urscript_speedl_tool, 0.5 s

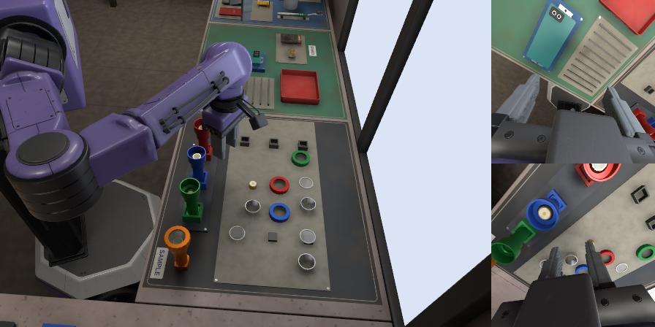R -20 580 554, -1 100 0, 54 0 84, 36. L 5 491 1020, 0 100 0, 35 0 -94, 94. Base. Camera 722, 3 75 66, 100 -4 0

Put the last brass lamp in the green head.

speedl(in_tool([-0.079, 0.048, 0.148, 0.01, 0.01, 0.00]), a=5) # right
rq_move(158) # right
speedl(in_tool([0.000, 0.000, 0.000, 0.00, 0.00, 0.00]), a=5) # left
rq_move(0) # left
set_base([0.000, 0.000, 0.000])
